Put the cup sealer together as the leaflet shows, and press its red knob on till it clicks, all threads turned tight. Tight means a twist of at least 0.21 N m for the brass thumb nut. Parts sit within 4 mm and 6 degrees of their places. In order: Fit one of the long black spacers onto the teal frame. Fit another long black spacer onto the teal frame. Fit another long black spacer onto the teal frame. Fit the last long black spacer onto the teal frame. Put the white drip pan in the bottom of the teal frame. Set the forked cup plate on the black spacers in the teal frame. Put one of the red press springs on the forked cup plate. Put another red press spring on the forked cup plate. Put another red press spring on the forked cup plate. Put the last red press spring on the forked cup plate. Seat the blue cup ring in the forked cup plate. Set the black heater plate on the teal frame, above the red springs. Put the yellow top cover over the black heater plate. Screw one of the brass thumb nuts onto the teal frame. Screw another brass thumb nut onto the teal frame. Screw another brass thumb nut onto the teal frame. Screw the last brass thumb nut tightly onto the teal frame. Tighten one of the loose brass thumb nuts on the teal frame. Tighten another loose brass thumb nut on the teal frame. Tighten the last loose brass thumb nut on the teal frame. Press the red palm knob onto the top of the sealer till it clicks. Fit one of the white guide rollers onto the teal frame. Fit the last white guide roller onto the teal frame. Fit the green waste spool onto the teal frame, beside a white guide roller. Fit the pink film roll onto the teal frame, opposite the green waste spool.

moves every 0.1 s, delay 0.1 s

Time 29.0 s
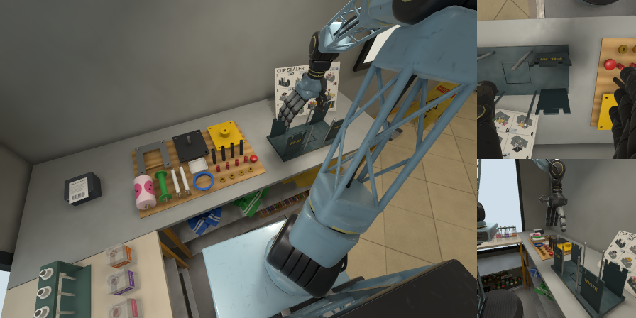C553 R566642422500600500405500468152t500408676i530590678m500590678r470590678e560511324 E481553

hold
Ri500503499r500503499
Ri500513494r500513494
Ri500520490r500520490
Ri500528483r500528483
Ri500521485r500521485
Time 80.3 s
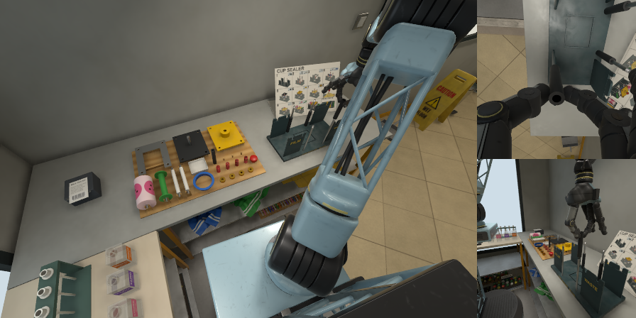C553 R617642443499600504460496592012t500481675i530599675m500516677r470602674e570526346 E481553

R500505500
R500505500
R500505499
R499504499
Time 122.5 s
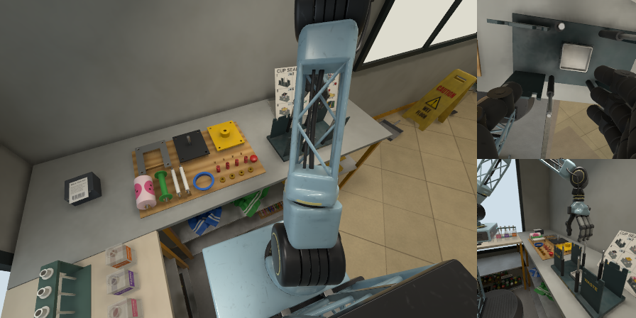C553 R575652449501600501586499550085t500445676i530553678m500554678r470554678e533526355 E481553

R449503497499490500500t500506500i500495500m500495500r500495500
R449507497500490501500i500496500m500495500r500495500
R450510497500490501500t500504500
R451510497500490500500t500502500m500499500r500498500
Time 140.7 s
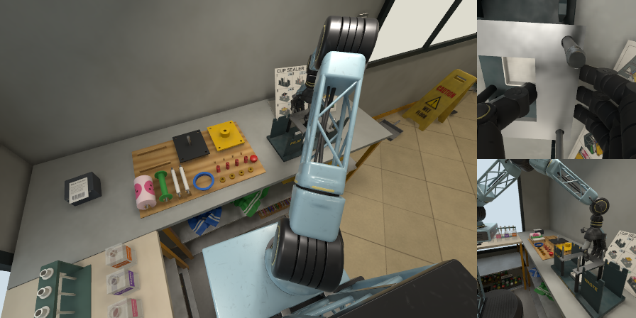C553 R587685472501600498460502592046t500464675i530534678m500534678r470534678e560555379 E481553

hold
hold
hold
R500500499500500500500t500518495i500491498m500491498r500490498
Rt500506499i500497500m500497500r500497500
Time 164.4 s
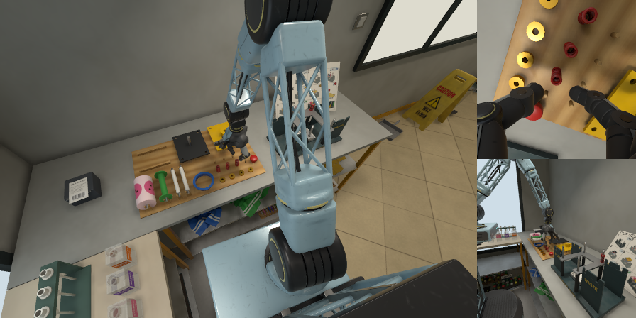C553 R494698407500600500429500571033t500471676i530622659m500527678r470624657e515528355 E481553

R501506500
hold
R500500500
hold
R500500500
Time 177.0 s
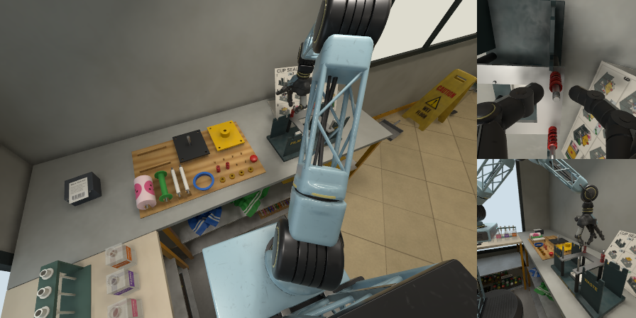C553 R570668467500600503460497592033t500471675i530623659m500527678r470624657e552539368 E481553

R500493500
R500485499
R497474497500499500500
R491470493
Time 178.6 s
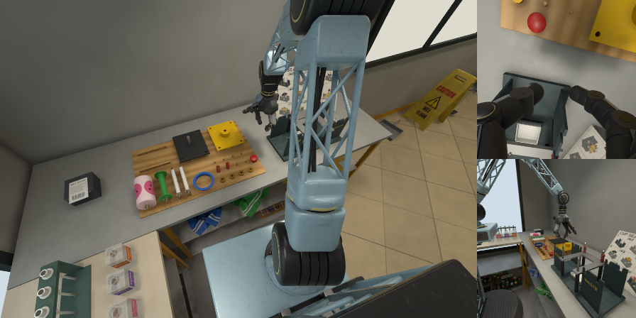C553 R523673433500600502443499582033t500471675i530622659m500527678r470624657e532522350 E481553

R456517467499494500500
R456518468499495500500
R456518468499495501500
R456517467499494501500
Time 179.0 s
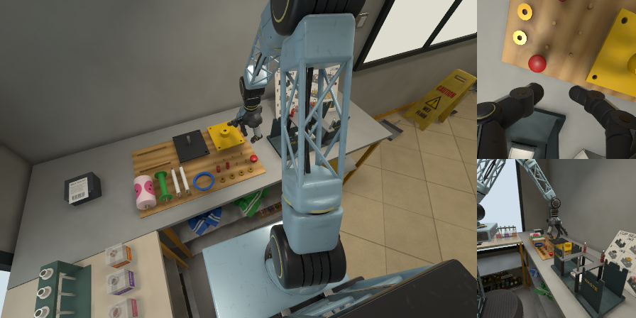C553 R505680419500600501436499577033t500471675i530622659m500527678r470624657e523521348 E481553

R456517467499494500500
R457517468499494500500
R462519472499495500500
R470520477
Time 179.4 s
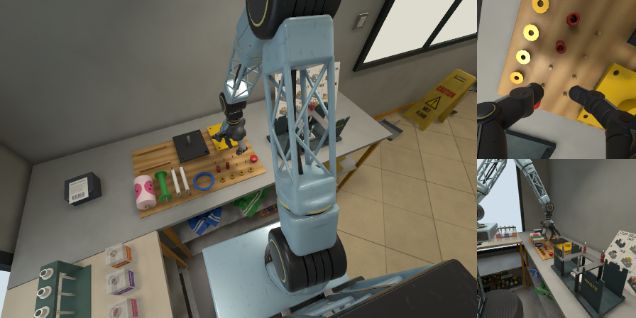C553 R488687406500600500430500572033t500471675i530622659m500527678r470624657e514523348 E481553

R481524486500498501500
R490526493
R498523497
R500515499
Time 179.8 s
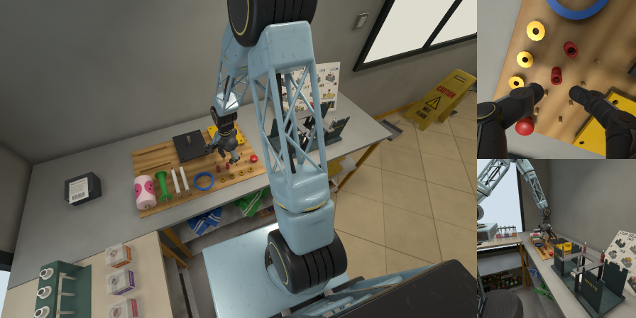C553 R482697402500600500429500570033t500471675i530622659m500527678r470624657e508527352 E481553

R500506500500500500500
hold
hold
hold
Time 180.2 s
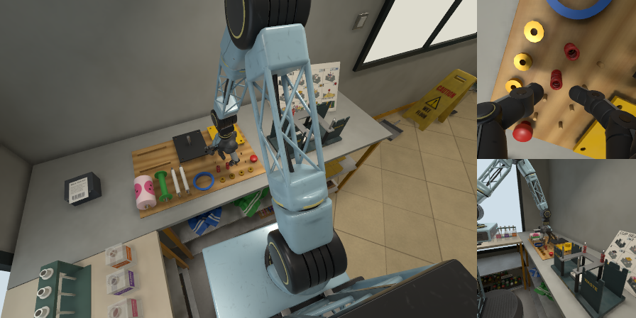C553 R482699402500600500429500570033t500471675i530622659m500527678r470624657e507528354 E481553

R500505499
R500510499
R500516499
R500518500
R500516500
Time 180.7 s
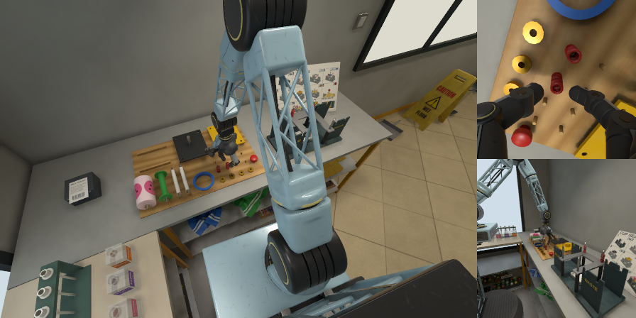C553 R482704402500600500429500570033t500471675i530622659m500527678r470624657e506532357 E481553

R500510500
R500504500
hold
hold
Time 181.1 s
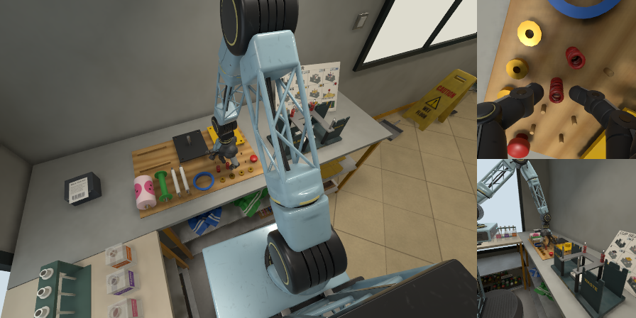C553 R482707402500600500429500570033t500471675i530622659m500527678r470624657e505534359 E481553

Rt500501500i500502498m500498500
Rt500504500m500495500
hold
Rt500504500i500503497m500495500
Rt500504500m500495500
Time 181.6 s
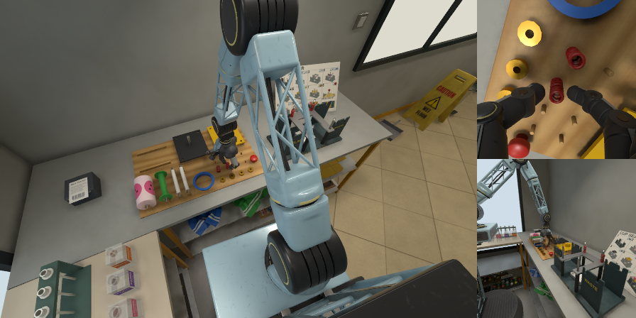C553 R482707402500600500429500570025t500474675i530621660m500523678r470624657e505534359 E481553

Rt500504500m500495500
Rt500504500m500495500
Rt500504500m500495500
Rt500501501m500499500
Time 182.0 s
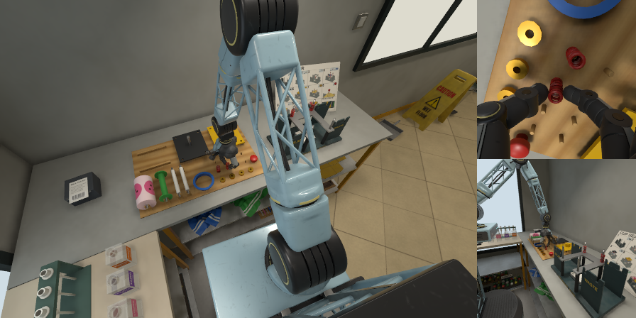C553 R482707402500600500429500570016t500478675i530621660m500518678r470624657e505534359 E481553

Rt500503499i500503498m500493497r500498502
Rt500508497i500499501m500485494r500494505
Rt500513495i500494505m500480491r500493506
Rt500512495i500492506r500492506
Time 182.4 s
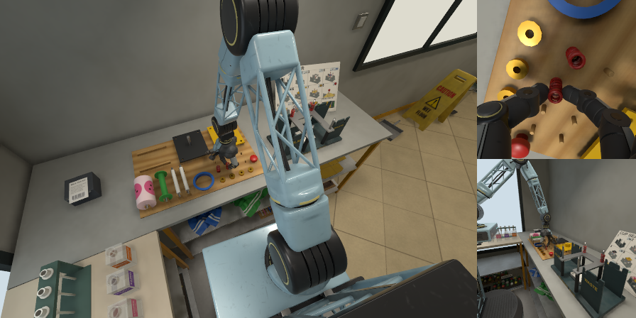C553 R482707402500600500429500570013t500479676i530621660m500516678r470621660e505534359 E481553

Rt500513495i500491507m500480492r500492506
Ri500493505r500492506
Ri500492505r500492505
Rr500492505
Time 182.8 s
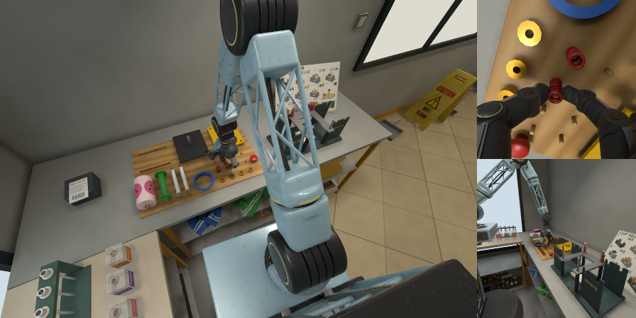C553 R482707402500600500429500570013t500480675i530611668m500516678r470612667e505534359 E481553

R501499500i500494504r500492505
R501494500i500493504r500492505
R500486500i500495503r500492504
R500472499
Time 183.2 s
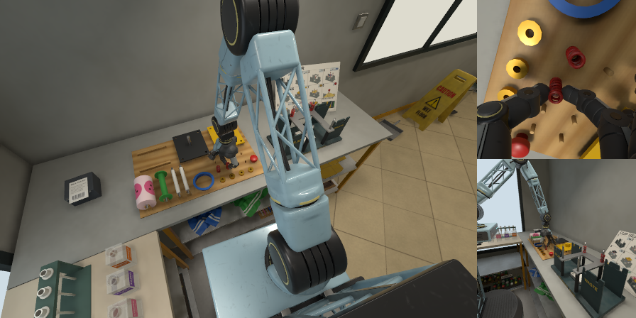C553 R482706402500600500429500570013t500480675i530603673m500516678r470602673e506532357 E481553

R502461500i500498501r500495502
R510455503
R519456507500501500500
R533463511499503500500
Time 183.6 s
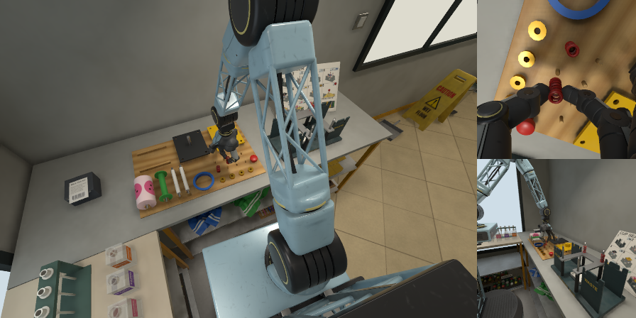C553 R485690403500600501429500571013t500480675i530600674m500516678r470596675e513522347 E481553

R543472513499504500500
R549479516499504500500
R550482516500504500500
R550483516500504499500
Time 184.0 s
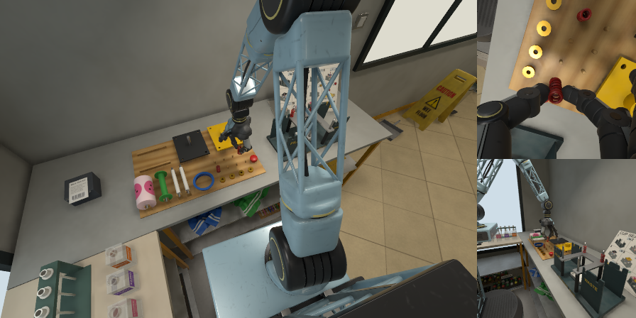C553 R502679408499600500433500574013t500480675i530600674m500516678r470596676e525517342 E481553

R550484515500504499500
R550483516500504499500
R551483516500504500500
R551483516500504500500
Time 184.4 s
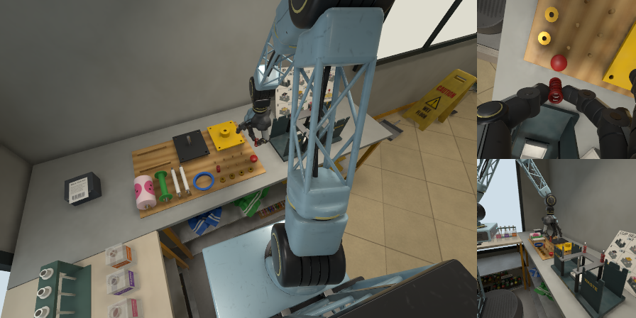C553 R523672415500600500437500578013t500480675i530600674m500516678r470596676e534516339 E481553

R551483516500504500500
R551483516500504499500
R550483516500504499500
R550483515500505499500
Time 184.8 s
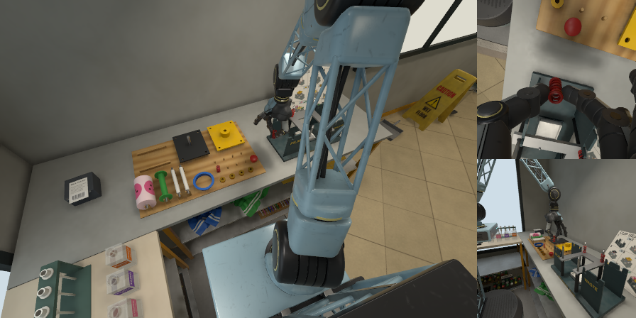C553 R544665421500600500442500581013t500480675i530600674m500516678r470596676e541515339 E481553

R551483516500505500500
R551483516500504500500
R551483516500504500500
R550483516500504499500
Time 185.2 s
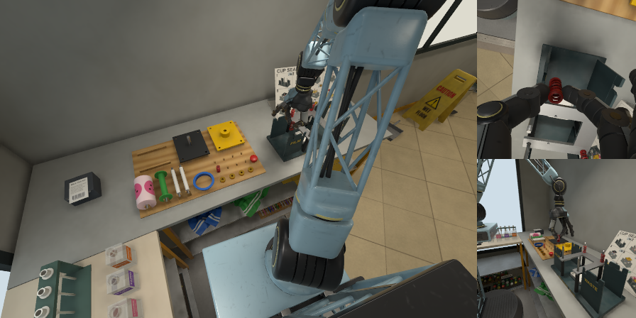C553 R565658428499600500447500585013t500480675i530600674m500516678r470596676e549517340 E481553

R550483515500504499500
R550483516500504499500
R551483516500504500500
R551483516500504500500
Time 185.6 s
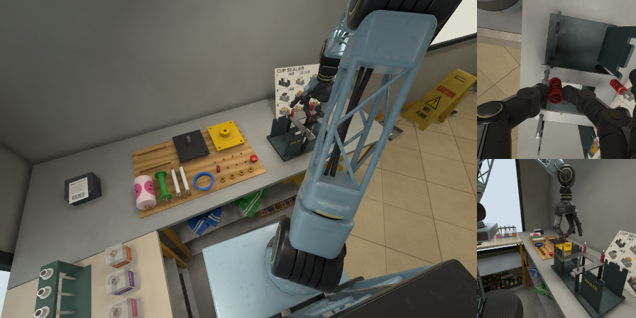C553 R586650434500600500452500588013t500480675i530600674m500516678r470596676e556520343 E481553

R550484515500504500500
R547484515500504499500
R544485514500504499500
R538490512500503499500
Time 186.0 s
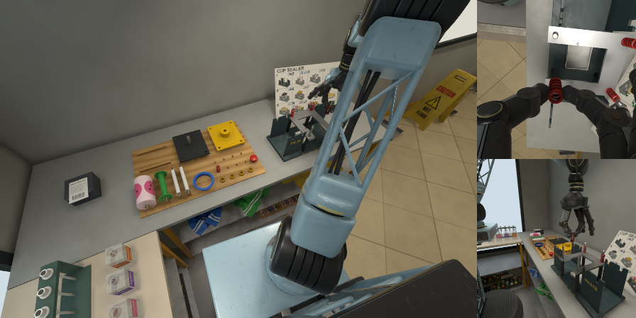C553 R606644440500600499457501590013t500480675i530600674m500516678r470596676e564525347 E481553

R530497509501503500500
R519508506
R510517503
R503518501500500499500
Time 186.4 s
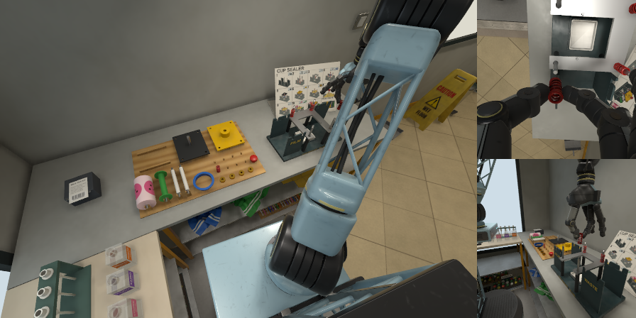C553 R617644444499600500460500592013t500480675i530600674m500516678r470596676e568529351 E481553

R501512500
R500505499
hold
hold
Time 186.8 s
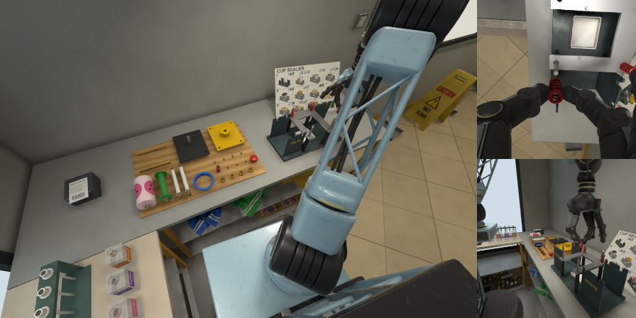C553 R617649444500600500460500592013t500480675i530600674m500516678r470596676e569530352 E481553

hold
R499501500
R499504500
R499506500501500501500
R500506500
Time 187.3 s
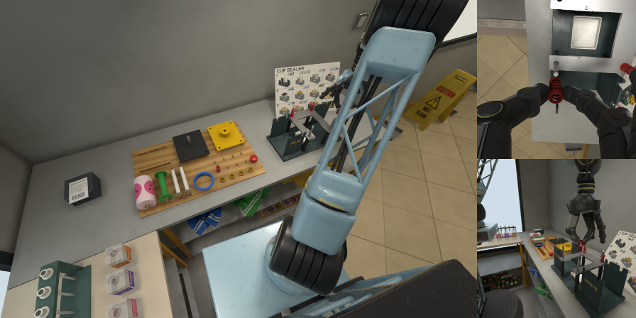C553 R617650444500600500460500592013t500480675i530600674m500516678r470596676e569530352 E481553

R500505499
R500505499501500500500
R499506499
R500506499501500501500
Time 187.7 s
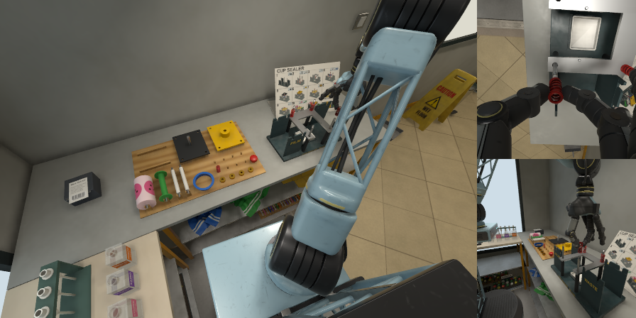C553 R617652444499600501460499592013t500480675i530600674m500516678r470596676e570530352 E481553

R500506500
R500505500
R500504500501500500500
R500504500
